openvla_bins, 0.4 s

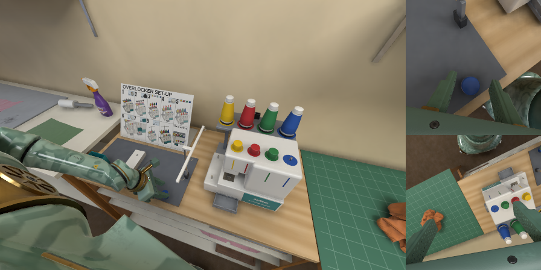R 245 -59 63, 0 71 70, -87 -35 35, 110. L -157 216 609, 45 47 76, 44 62 -64, 48. Base. Head 30 45. Camera 646, 0 -71 -70

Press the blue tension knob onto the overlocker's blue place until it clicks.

128 128 128 128 128 128 255 128 145 145 129 127 129 111 128 128 128 128 128
